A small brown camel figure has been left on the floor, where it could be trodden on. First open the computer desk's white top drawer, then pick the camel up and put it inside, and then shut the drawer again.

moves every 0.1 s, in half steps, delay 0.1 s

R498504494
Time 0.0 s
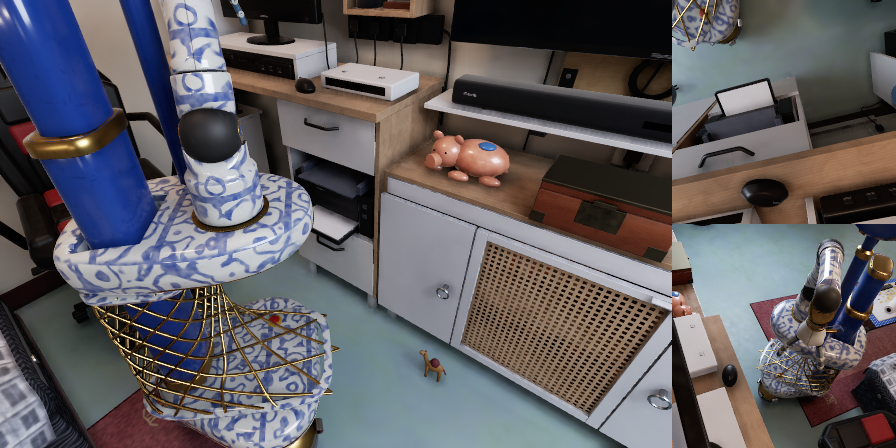C537 R418533522499600501492499600142t500418647i571541647m429541647e433487438

R500512490500504496500t500506500i495497500m505497500
R507528484502510490500t500512500i490494500m510494500
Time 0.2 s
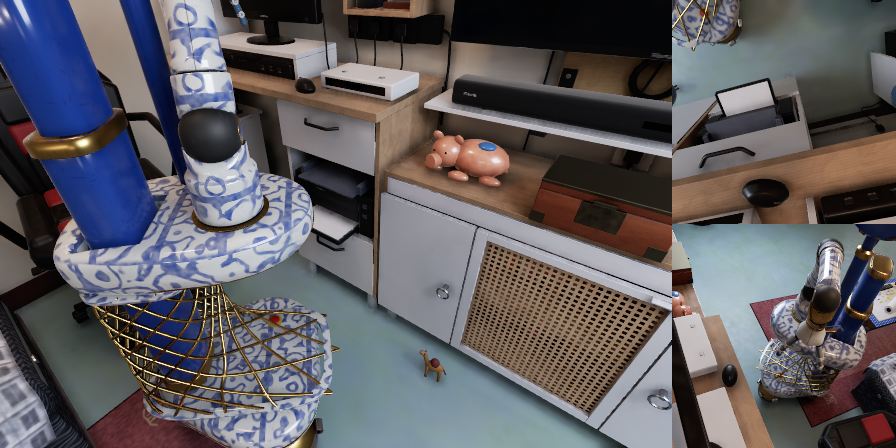C537 R419534522500600500492499600142t500418647i571541647m429541647e433486438

R517548475506518486500i490494500m510494500
R525568465509526480500t500509499i491495499m509495499
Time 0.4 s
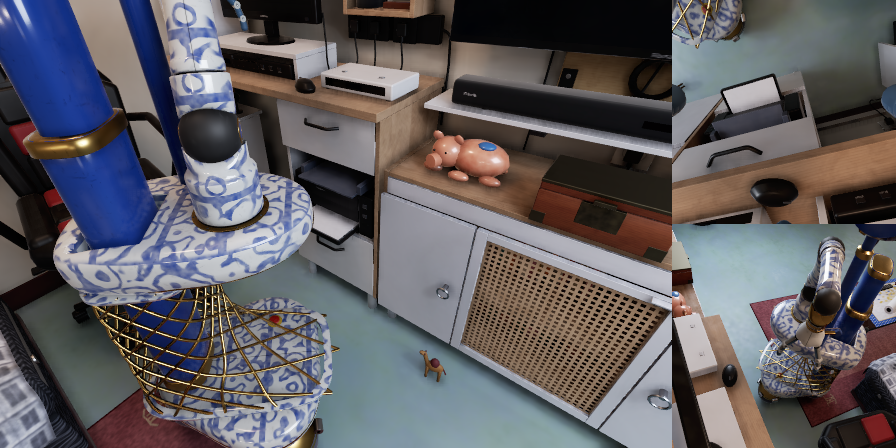C537 R420538520504600501497499600131t500427647i564537647m436537647e433486436

R533582459513530474500t500506500i491495500m509495500
R539590461517534471500t500506500i490495500m510495500
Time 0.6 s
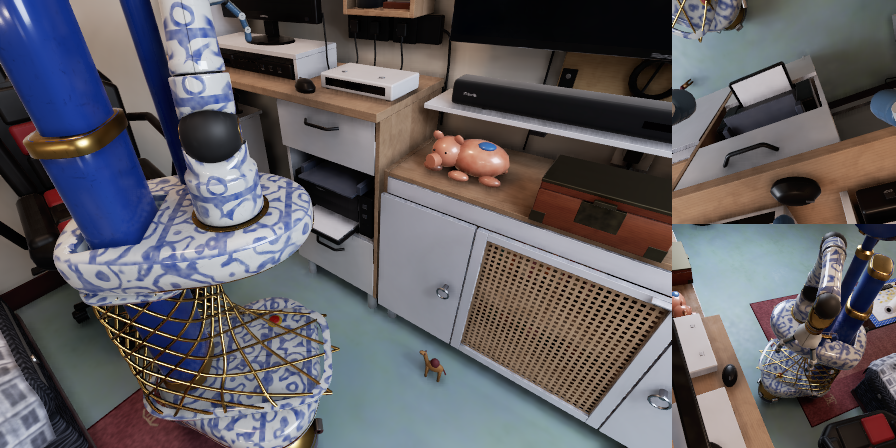C537 R424546517513599504508495600120t500432647i558534647m442534647e434484431

R543592463519536469500t500506500i490494500m510494500
R545592466519538467500t500507500i490494500m510494500
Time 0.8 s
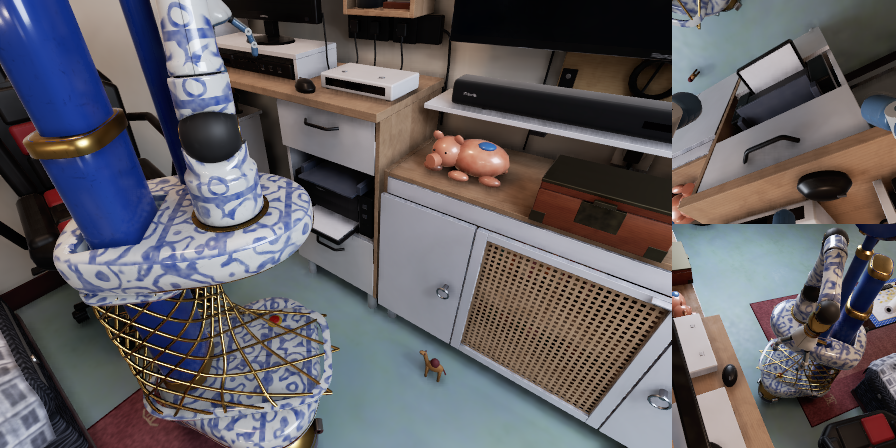C537 R429556513524597508520487597108t500435647i553531647m447531647e434482426

R551592476521540467500t500507500i490494500m510494500
R555590484521540467500t500508500i490494500m510494500
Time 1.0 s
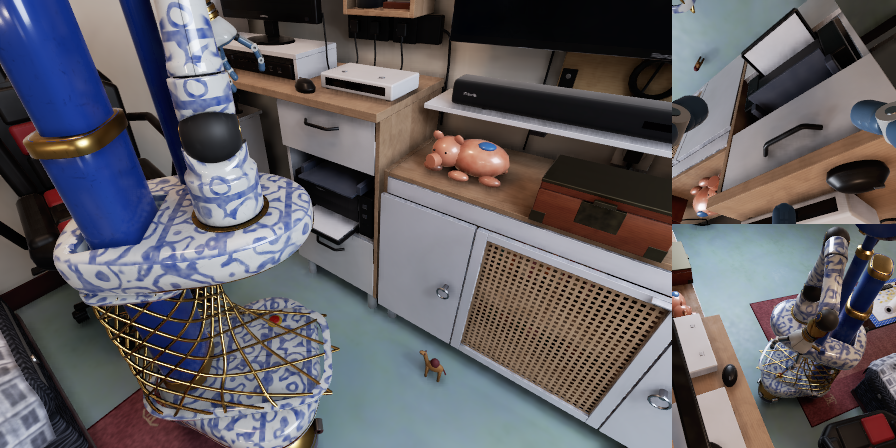C537 R435566510537592510532477592097t500439647i547527647m453527647e433482424

R562582496523538465500t500508500i496498500m504498500
R568574510525538465500t500509500i496498500m504498500
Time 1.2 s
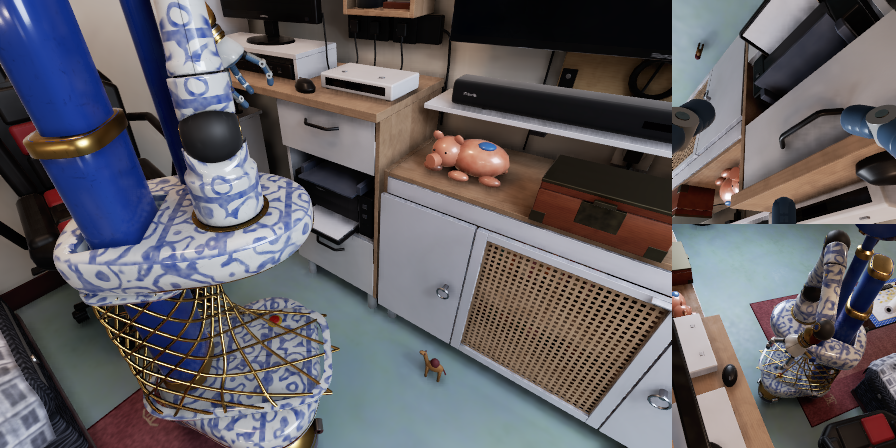C537 R442576509550586510542465584085t500444647i541524647m459524647e432483427

R567562522525536467500t500509500i497498500m503498500
R565546534525530471500t500505500
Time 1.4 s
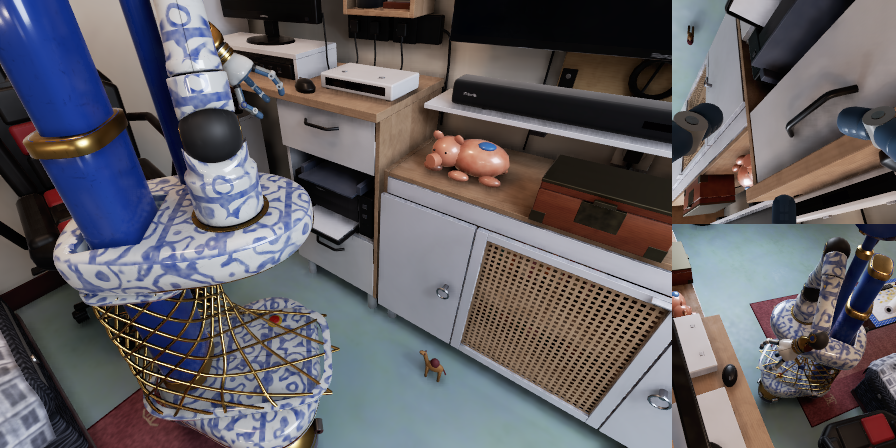C537 R451583511562578510548453574080t500449647i540523647m460523647e429485434

R553530536521522477500t500505500e489546584
R539516529515514483500t500501500i498499500m502499500e500538568
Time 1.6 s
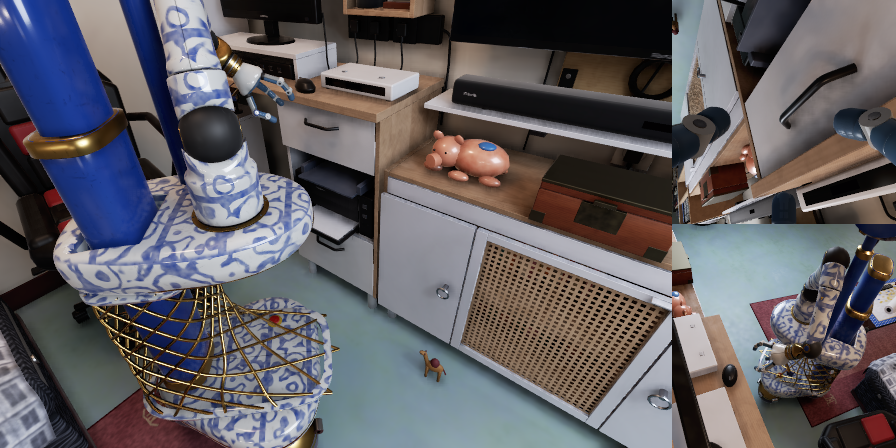C537 R456587514568572509550444566075t500453647i539522647m461522647e426489442

R523508515510506492500t500506499i493496498m507496498
R506502504t500502500i499500500m501500500
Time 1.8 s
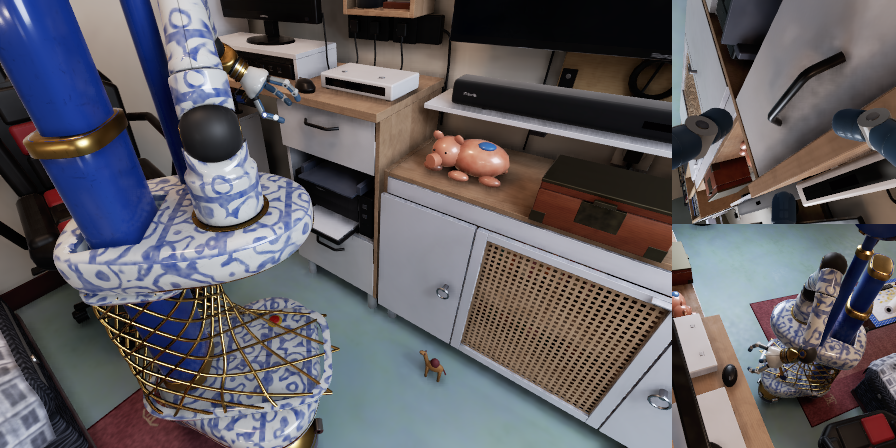C537 R462589518574567509550437559072t500455647i538521647m463522647e425492447

R498500498502500498500t500504499i496498499m504498499
R498500498t500500501i503502501m497502501
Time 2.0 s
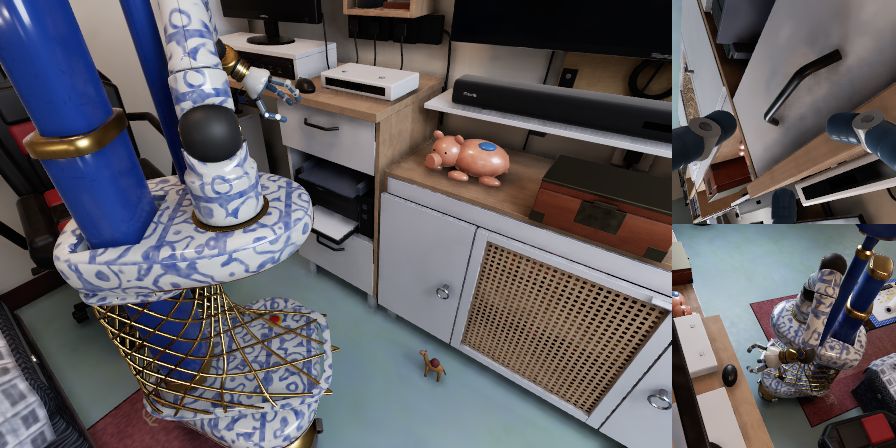C537 R462589518574567509550436558066t500457646i535520646m465520646e425492448

hold
Rt500499500
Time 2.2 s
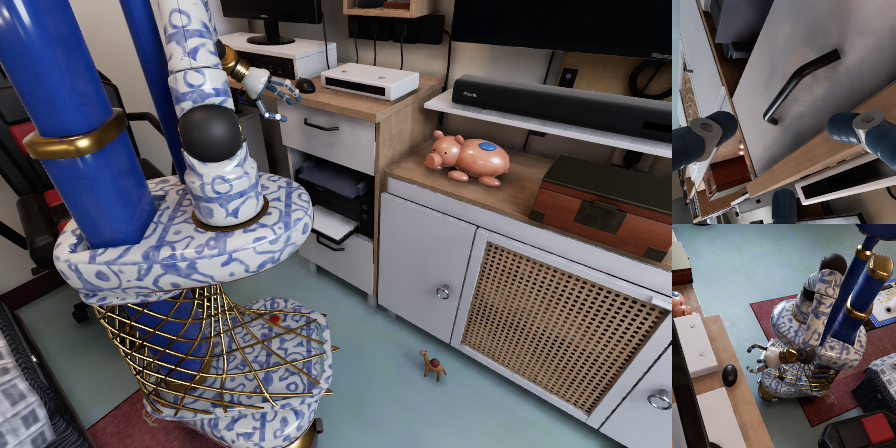C537 R462589518574566509550436558066t500458646i535520646m465520646e425493448

hold
R496502494
hold
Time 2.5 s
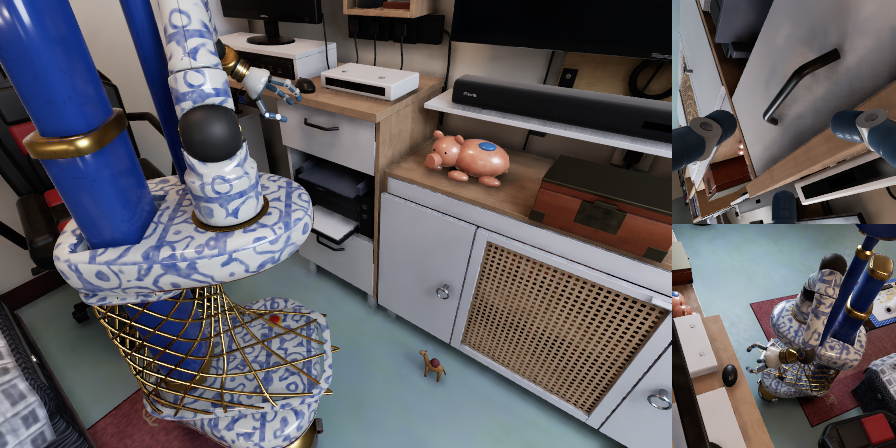C537 R462589518574566509550436558069t500457646i537521647m463521647e425493448

hold
R498502498i499500500m501499500
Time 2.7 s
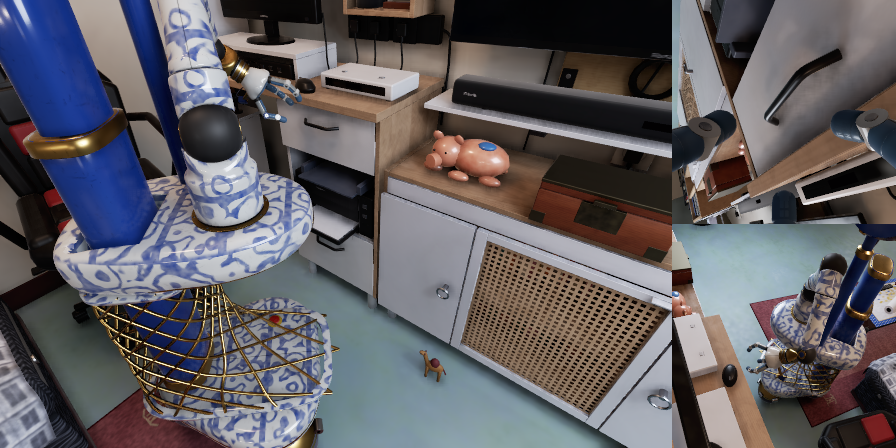C537 R462589518574566510550436558069t500457646i537521647m463521647e425492448

R504508498t500504501i495497500m504497500
R512514500
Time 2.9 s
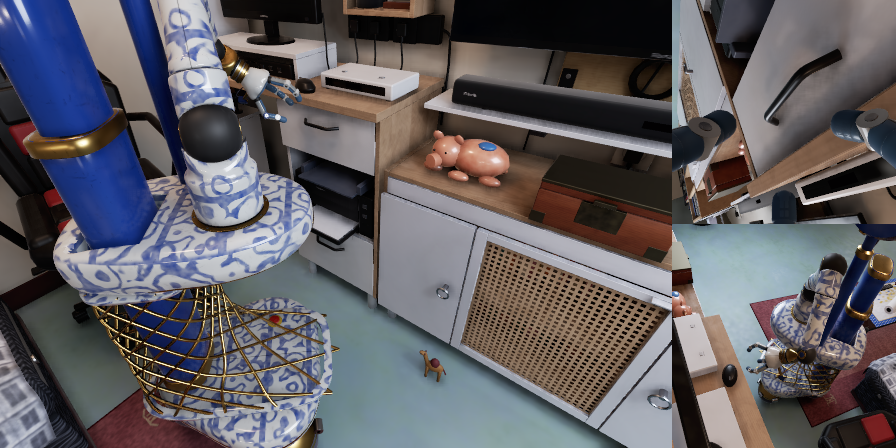C537 R462589518574566510550436558069t500457646i537521647m463521647e425493448

R520520501t500505500m505497500
R526526501t500506500i495497500m505497500
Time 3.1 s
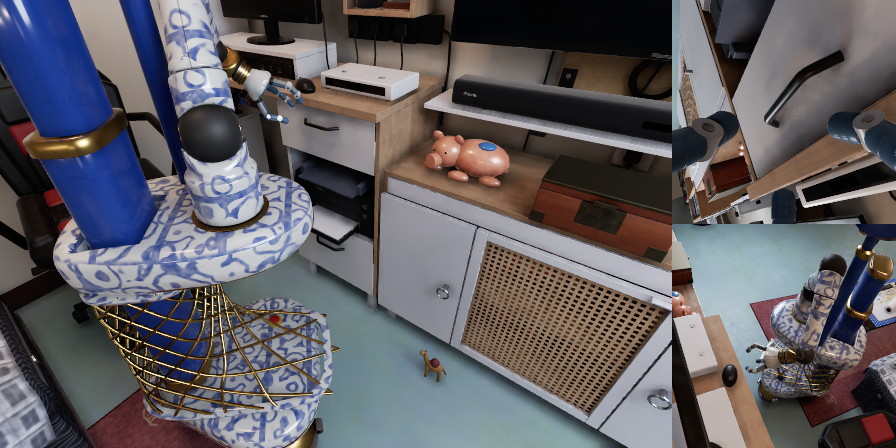C537 R464590518574566509550436558063t500460647i534520647m466520647e425493449

R534532501t500506500i495497500m505497500
R538536503t500505500i495497500m505497500
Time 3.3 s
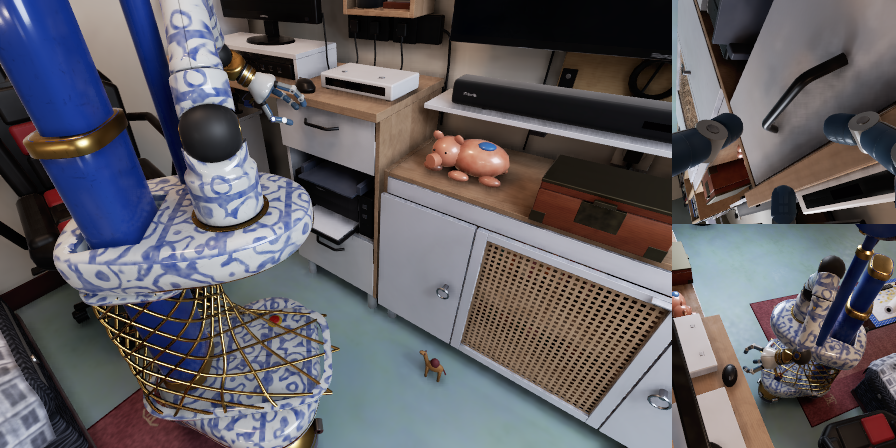C537 R467593519574566509550436558058t500462647i532518647m468518647e426494451

R534534503t500506500i495497500m505497500
R530530501t500506500i495497500m505497500
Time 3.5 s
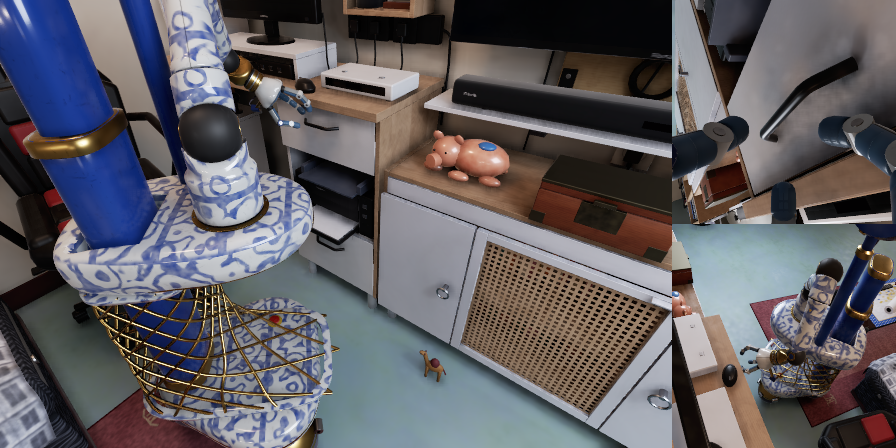C537 R471597520574566509550436558051t500466647i529517647m471516647e427496453

R526524499t500506500i495497500m505497500
R520518499t500506500i495497500m505497500
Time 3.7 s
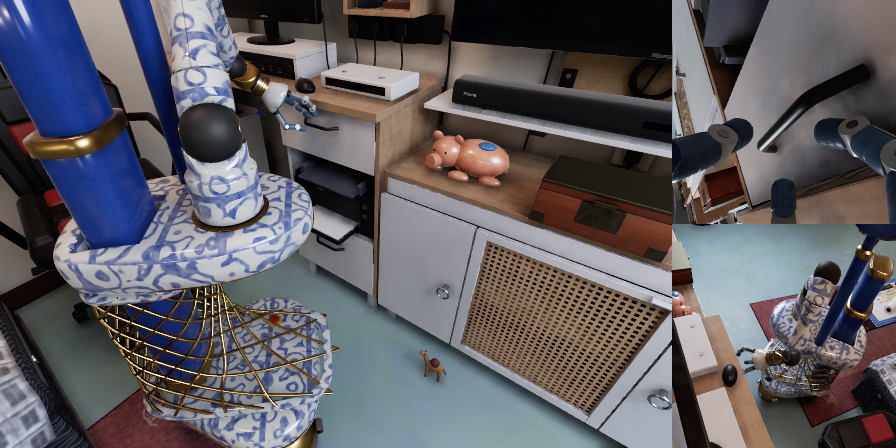C537 R474600520575566509550436558046t500469647i527515647m473515647e427497456

R514514500t500506500i495498500m505497500
R510512498t500505500i495497500m505497500
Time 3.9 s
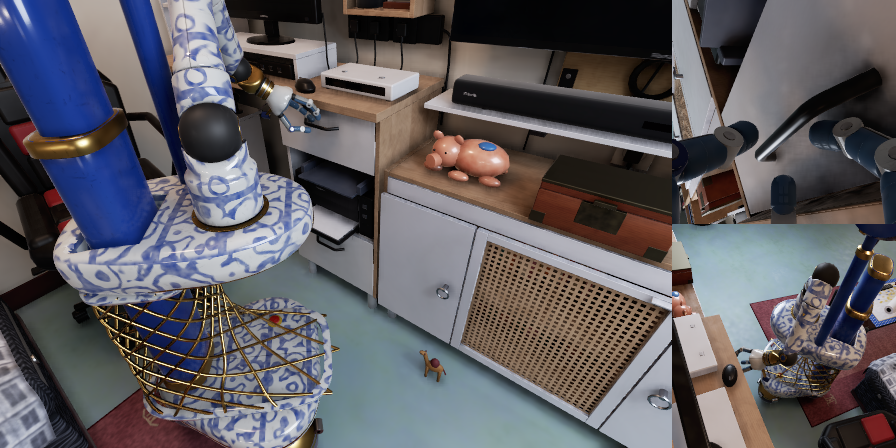C537 R477603520574566509550436558038t500473647i523513647m477513647e428498457

Rt500505500i495497500m505497500
Rt500505500i495497500m505497500
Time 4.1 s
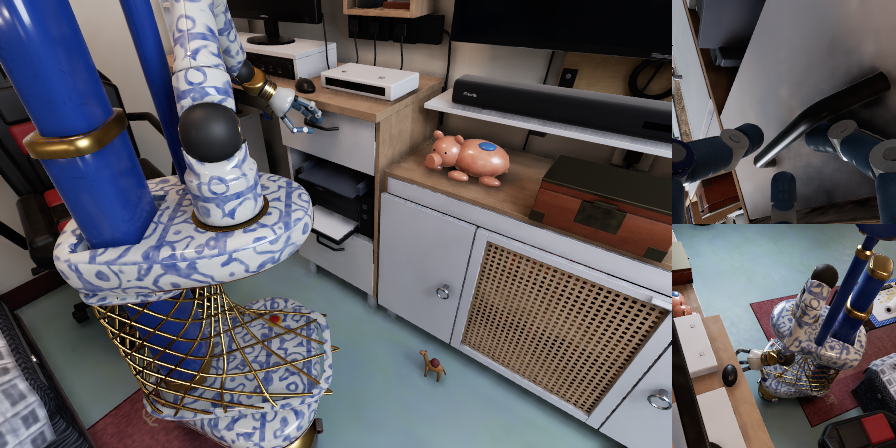C537 R479604521574566509550436558031t500477647i520512647m479512647e428499458

Rt500505500i495497500m505497500
Rt500506500i495497500m505497500
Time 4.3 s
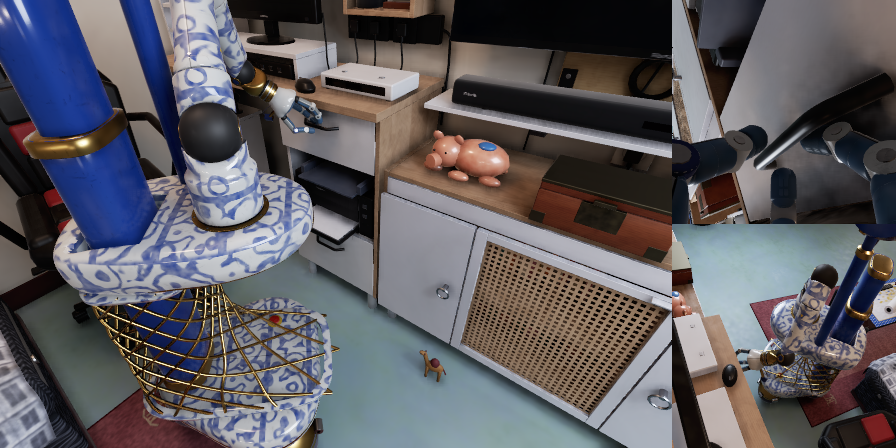C537 R479604521574566509550436558025t500480647i518510647m482510647e428499458

Rt500505500i495497500m505497500
Rt500505500i495497500m505497500
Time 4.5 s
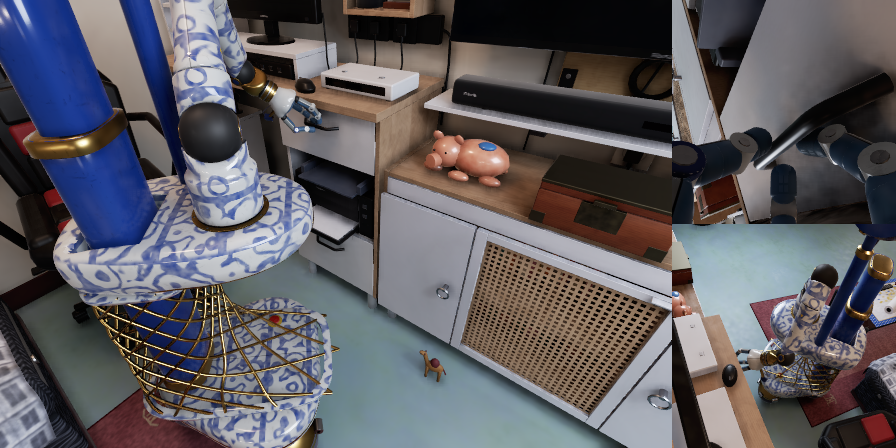C537 R479604521574566509550436558018t500483647i515508647m485508647e428499458

Rt500500499i499499499m506497499
R500502498t500500499m506497499e525518523
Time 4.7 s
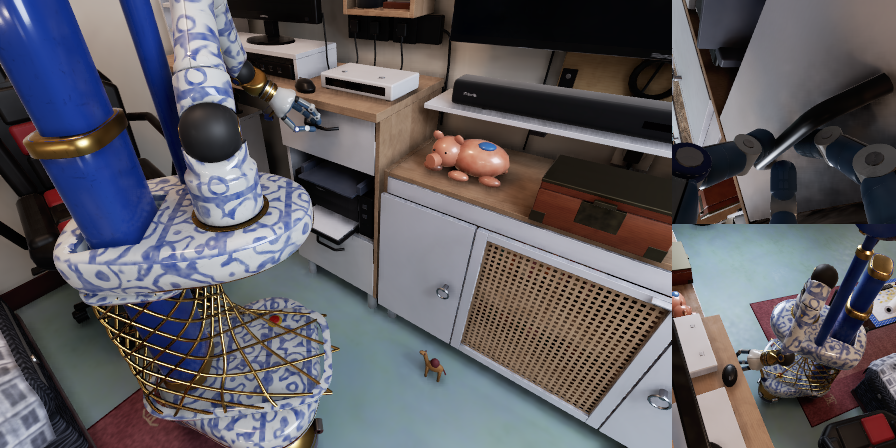C537 R479604521574566509550436558014t500485647i513508648m488507647e428499458

Rm505497500e545516524
Rt500505499i494496498m503497498e553516526
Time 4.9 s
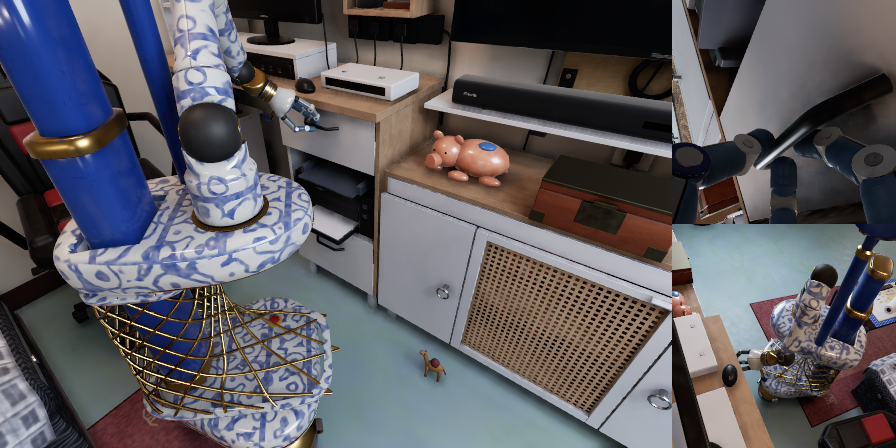C537 R479604521574566510550435558012t500484647i513508647m491506647e430499458

R498502496t500511495i487492493m509493493e553518526
Rt500517492i480488488m516489487e553520524
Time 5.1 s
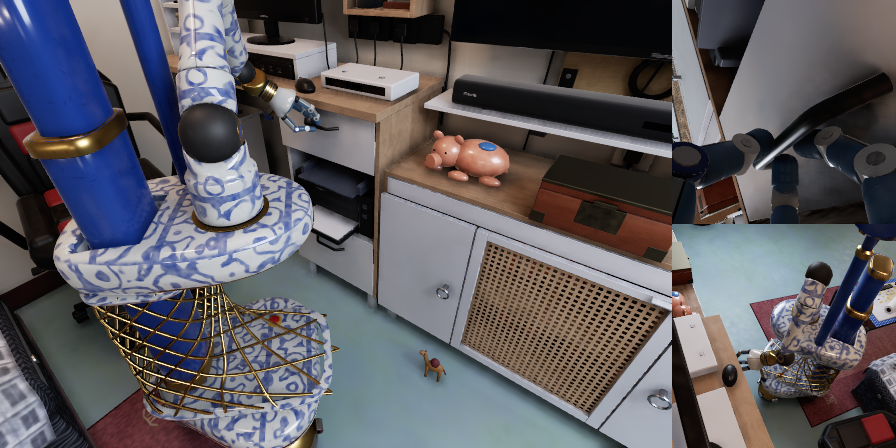C537 R479604521574566509550435558011t500484647i513507647m492505647e435499458

R490502488t500518490i482488487m517487486
R479502475t500517491i486488490m514487488e512510512
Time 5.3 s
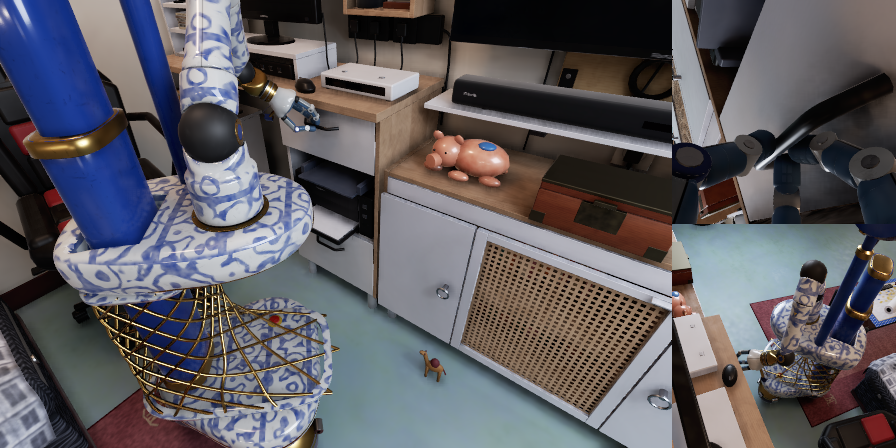C537 R479604521575566509550435558005t500486646i507507645m495506645e440499459

R463502457m514485488
R452504446t500509495i485488489m514490489
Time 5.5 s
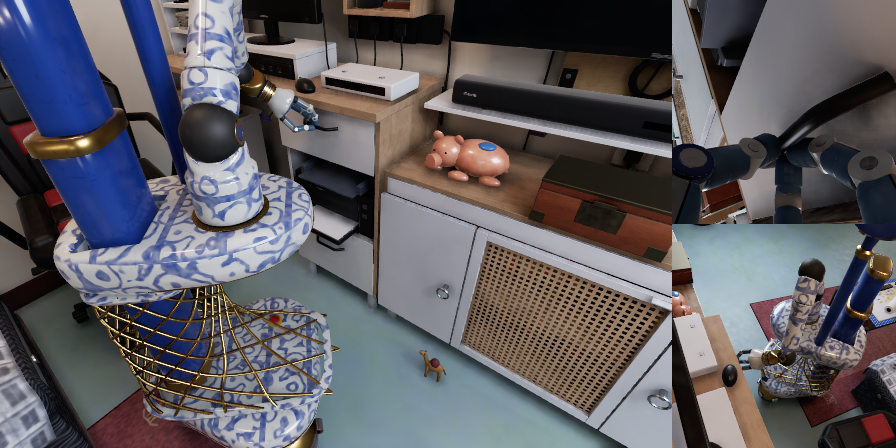C537 R477604519575566510550435558000t500492643i507507645m495505644e440498458

R442504434
R433504424i485487488m514491490
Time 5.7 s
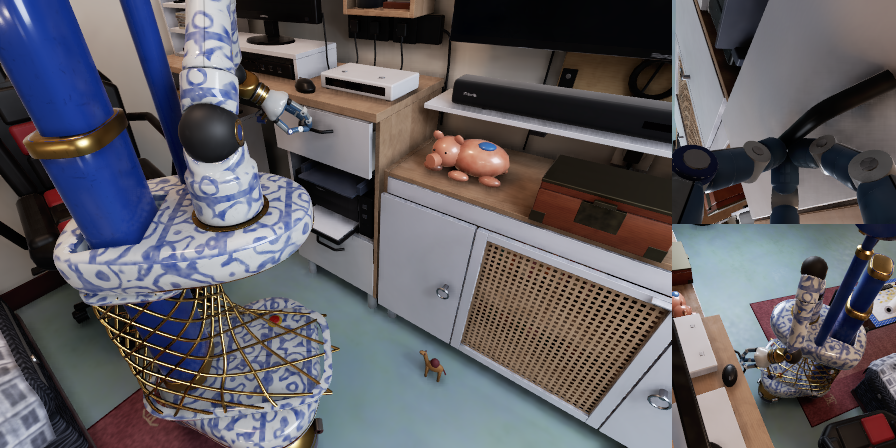C537 R473604513575566510550435558000t500493643i506508645m496503644e439496456

R429504420
R429504420t500496502i501495499m499500501
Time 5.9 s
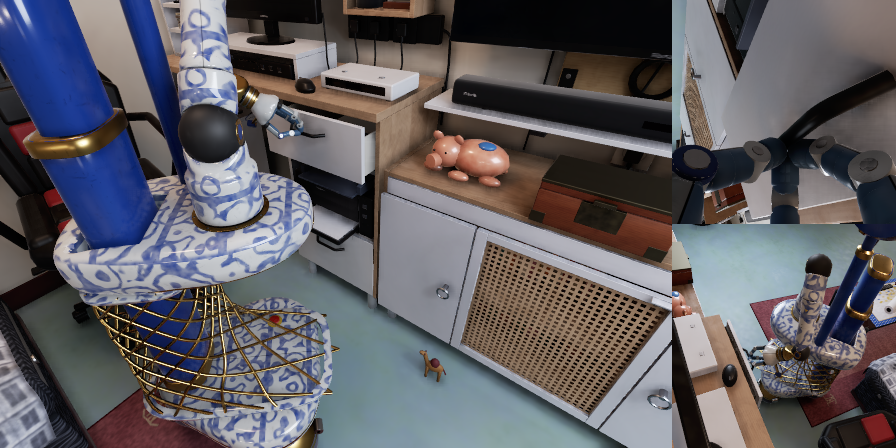C537 R466604506575566510550435558000t500493643i506508645m496503644e436494453

R431504420t500502499i494491495m506496496
R431504420t500508496i487487490m513492491
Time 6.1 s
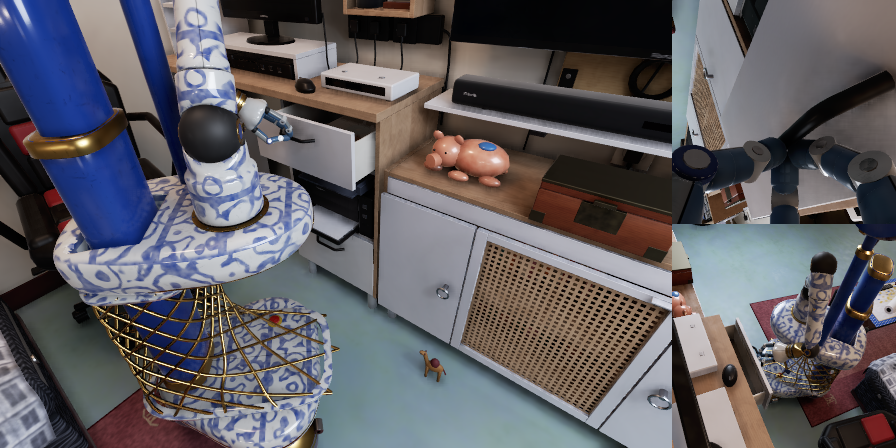C537 R459604497575566510549435558000t500493643i506509645m495503644e433493450

R435504428t500511494i484485488m516491489
R446504438
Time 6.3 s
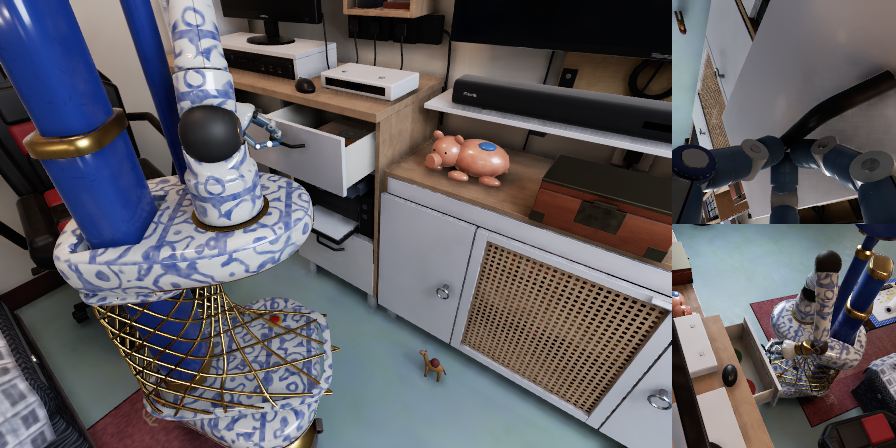C537 R452604489575566510549435558000t500492644i506509645m496503644e430492447

R458504451t500508496i487487490m513492491e502508512
R469504463t500495503i505497502m496503503e509510518
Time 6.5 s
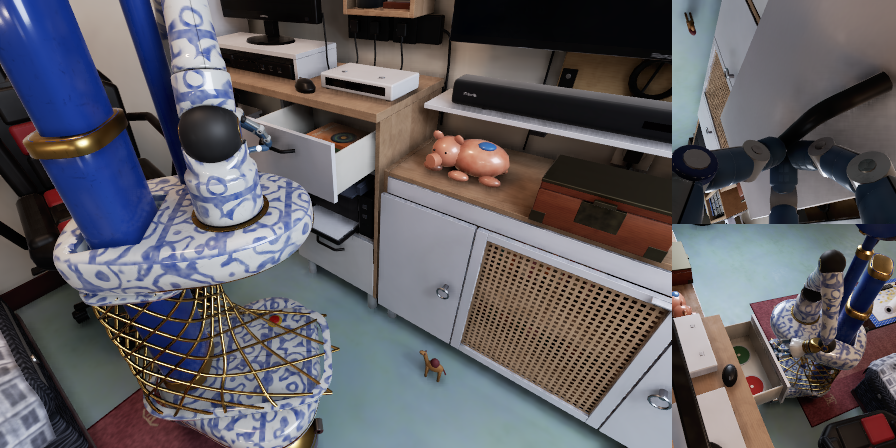C537 R448604484575566510549435558000t500492644i505508645m495502644e427491446

R481504477t500499503i501495502m500500503
R490504488
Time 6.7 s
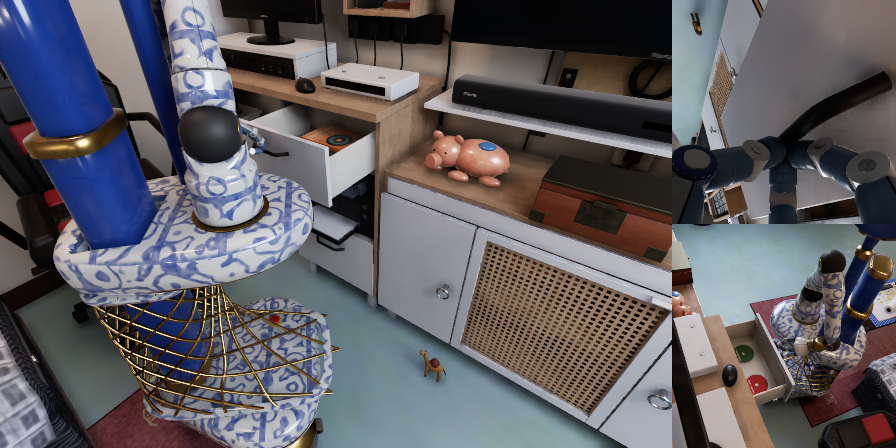C537 R444604480575566510550435558000t500492644i505508645m495502644e427491446

Rt500503501i498493500m503499501
Rt500505500i501494499
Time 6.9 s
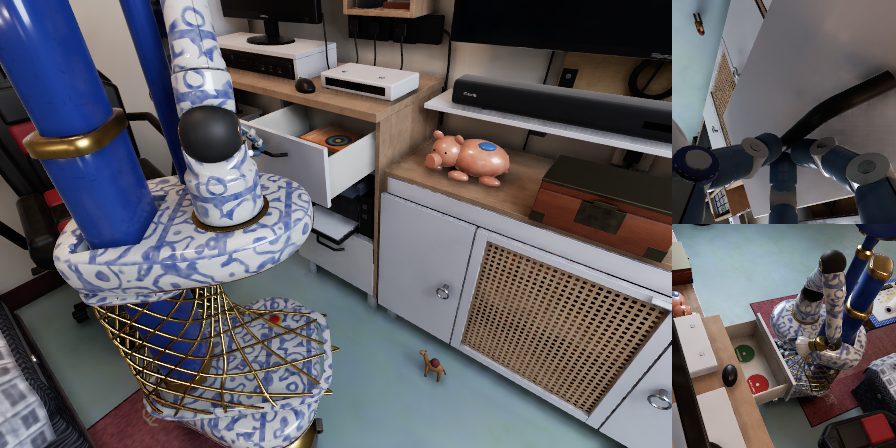C537 R442604478575566510550435558003t500490647i506510647m493503647e427491446

Rt500503498i497491497m505498497
Rt500508495i490487492m513493492e521512525
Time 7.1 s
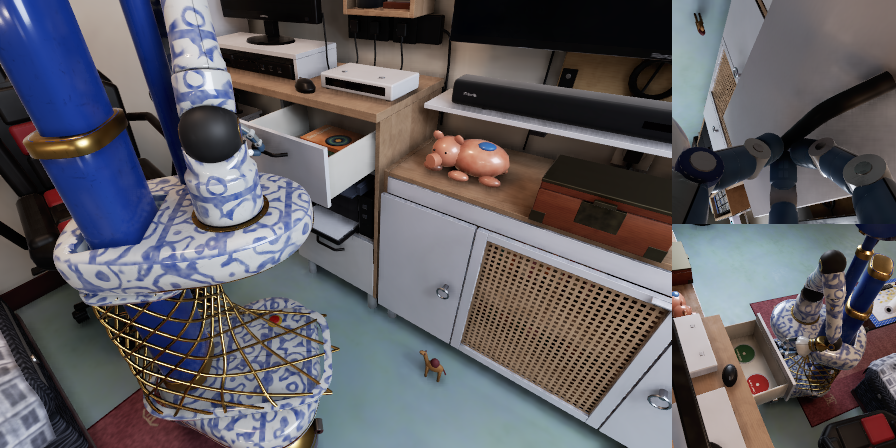C537 R442603478575566510550435558003t500491647i506510648m494503648e427491446

R496506496t500513491i482483486m519489486e541518539
Rt500515491i481482484m520488484e554522544
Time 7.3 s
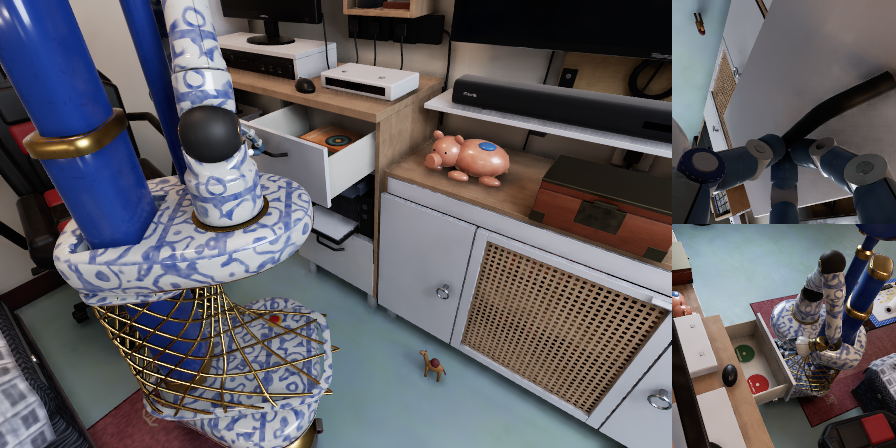C537 R442603478575566509550435558001t500492646i506510648m495503647e428491447

Rt500509496i488487491m514492491e558528548
Rt500505498i493489494m510495494e564532550
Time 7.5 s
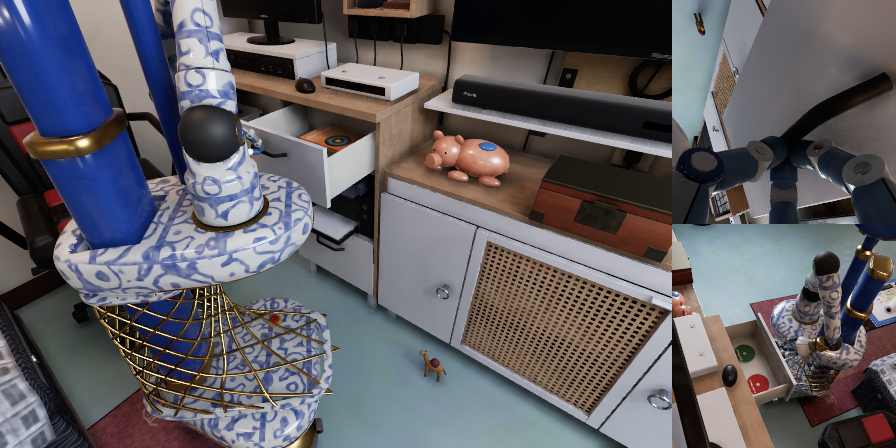C537 R442603478575566509550435558000t500494645i504509647m495503647e433493450

Rt500503499i495491496m508496496e568540552
Rt500504498e572546554
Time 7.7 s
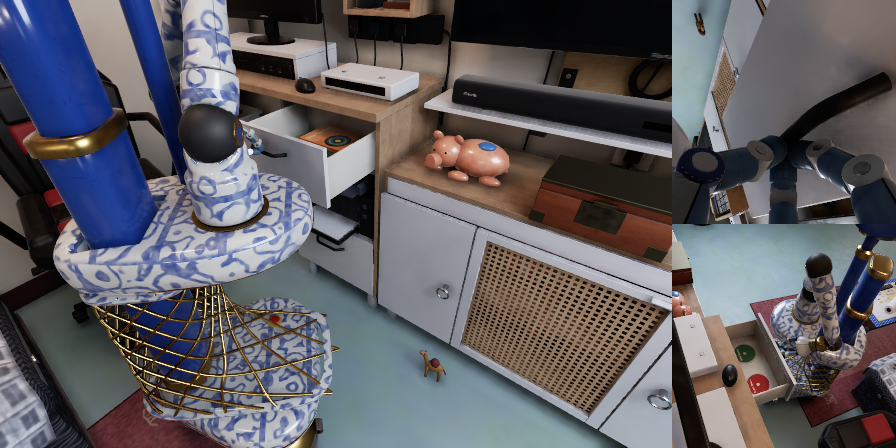C537 R442603478575566509550435558000t500493646i504509647m495503647e438495454

R492502496500500500500t500502498i496494496m506497496e562544544
R480488495t500486502i511503501m491506501e533524521
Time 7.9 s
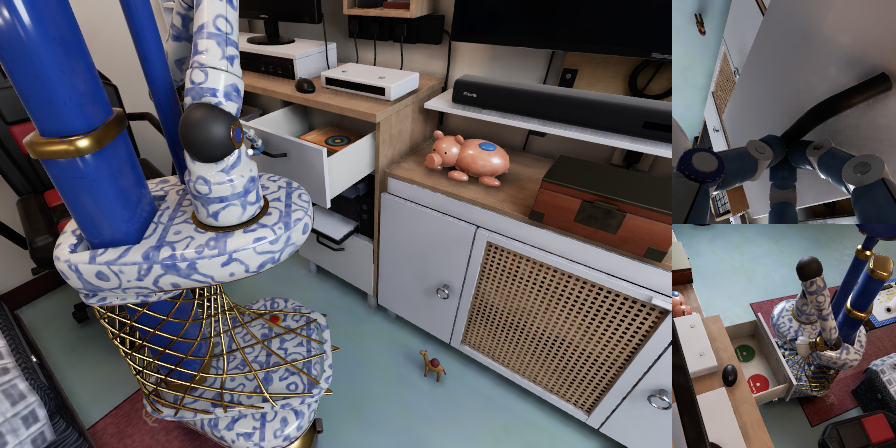C537 R442603478574566509550436558000t500492646i504509647m494503647e445499459

R474468493498498504500t500465502i531514501m475515501e518494489
R486444498496498512500t500461501i535517501m463523500e534462447
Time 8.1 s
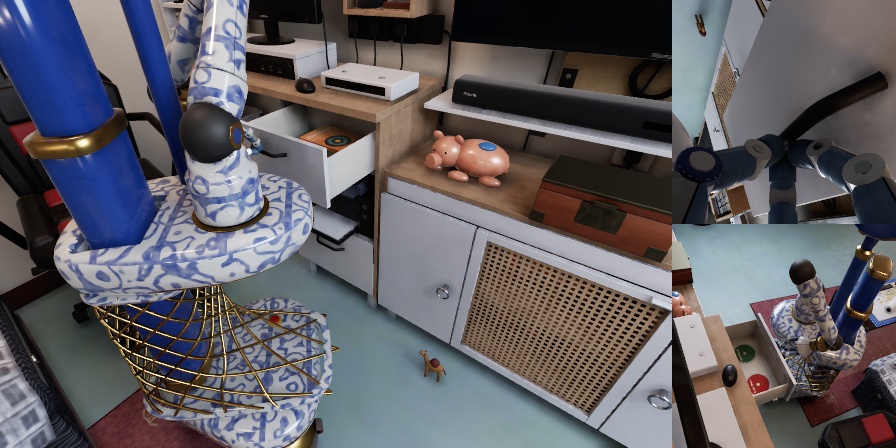C537 R441603478574566509550436558000t500492646i505509647m494502647e448501461

R508428506495498518500i533516499m469518500e553444410
R532426509493498524500t500482498i521509498m477513498e562446386
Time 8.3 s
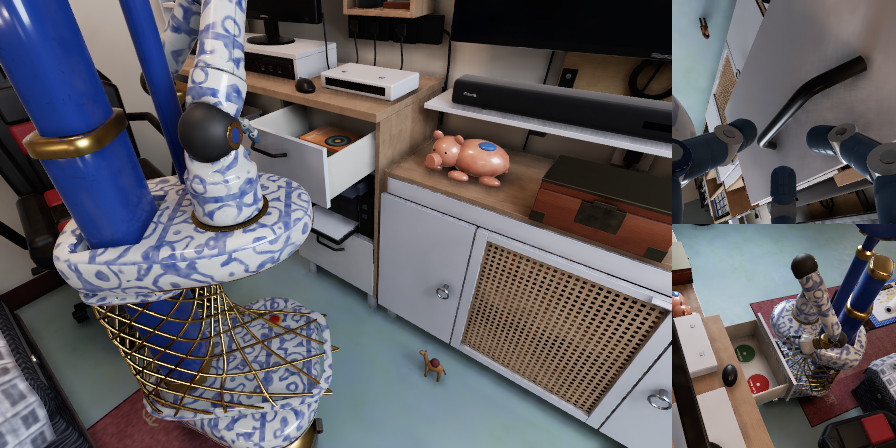C537 R439598478572568510551437559033t500471649i520514648m482510648e450496454

R546428510491498526500e562458382
R554432508493496524500e565478398
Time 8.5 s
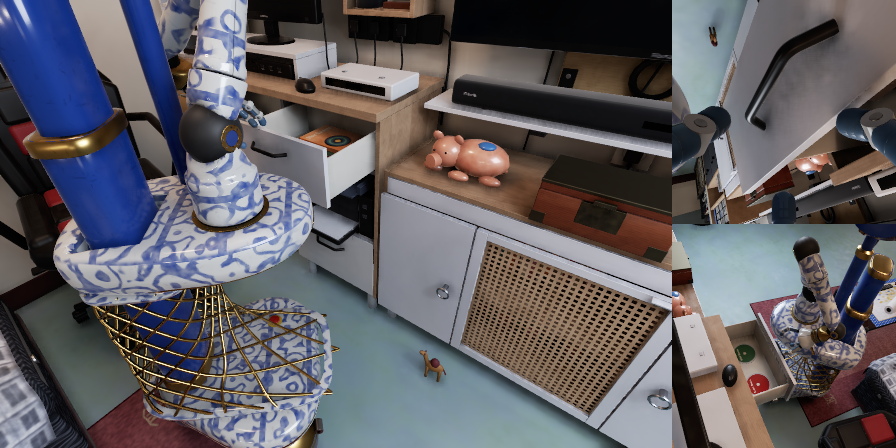C537 R441590479566574509556443561076t500453648i539524648m461522648e455489440

R556438504493496524500e579502425
R564444504493496524500e600524451
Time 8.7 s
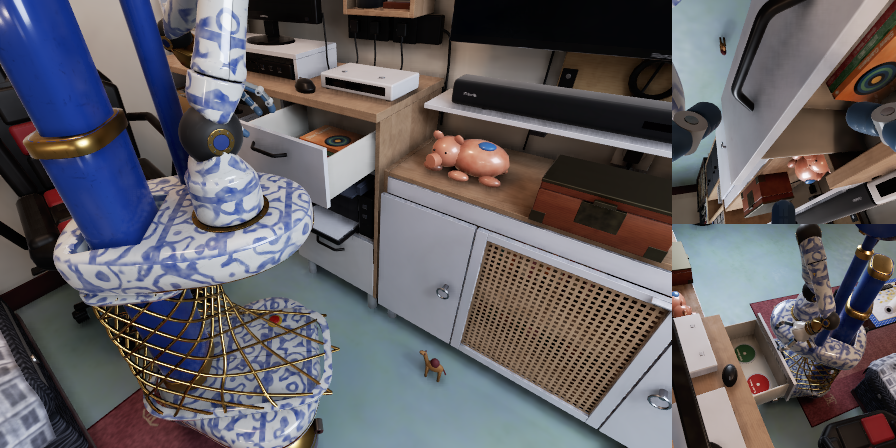C537 R447581481556582507561453564091t500446647i546526647m454526647e460485426

R582456495495496524500
R598470485495494522500
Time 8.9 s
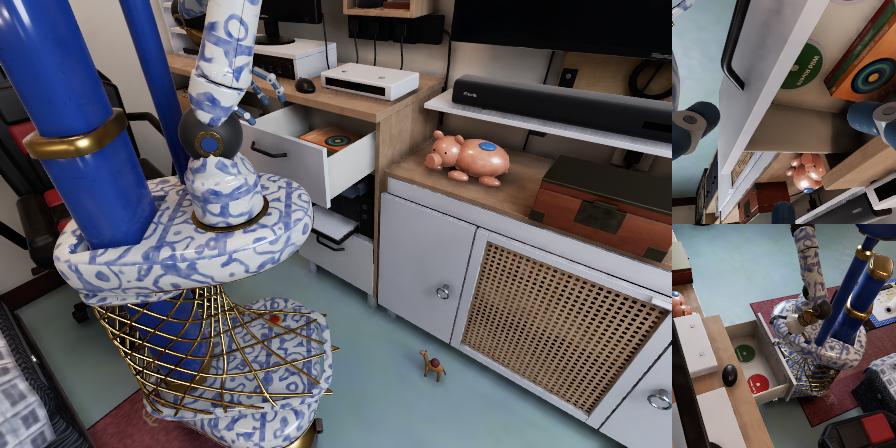C537 R454574482548588506564460566092t500446647i547527646m453527646e472487418

R605488474493494518500
R605508468492494512500e577554457
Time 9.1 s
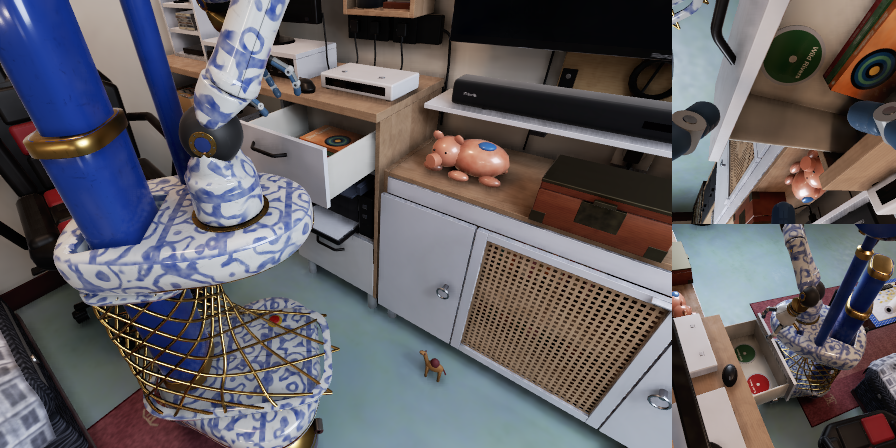C537 R464570481540592506565467568092t500446647i547527646m453527646e485493409

R601524463494494508500e563554462
R597534459496496504500e551550464
